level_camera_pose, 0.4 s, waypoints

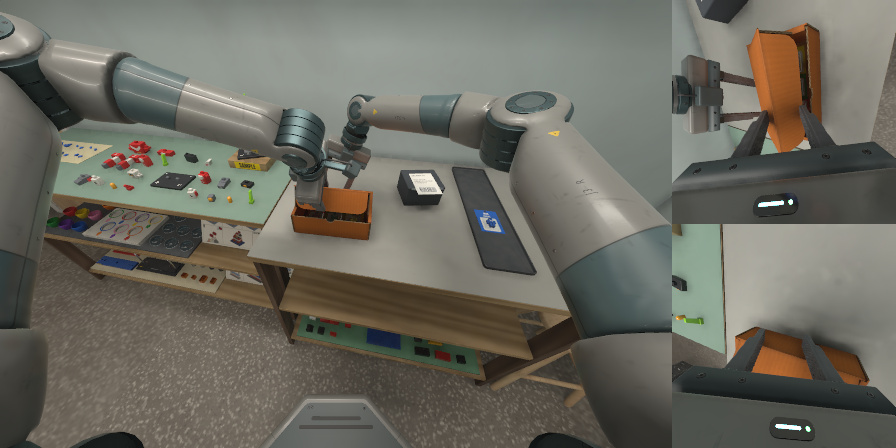R -14 446 602, -34 94 -2, 93 33 -14, 70. L -37 372 476, 8 84 54, -12 54 -83, 57. Base. Head 0 45. Camera 499, 0 71 70, 100 0 0
R496611401466594498593533486070 L491593369508584554488554417057 B500500500 E500500

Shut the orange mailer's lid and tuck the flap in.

R497610402466594498593533486070 L491596368508584554487554417049
